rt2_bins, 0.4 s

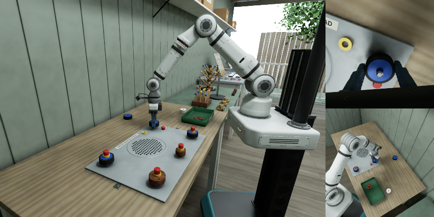R 602 -21 37, -1 0 -100, 0 -100 0, 56. Base. Camera 525 928 448, 3 -95 -32, -100 -3 2

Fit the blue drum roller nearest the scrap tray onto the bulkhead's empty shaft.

0 128 128 123 128 128 128 88 128 128 128
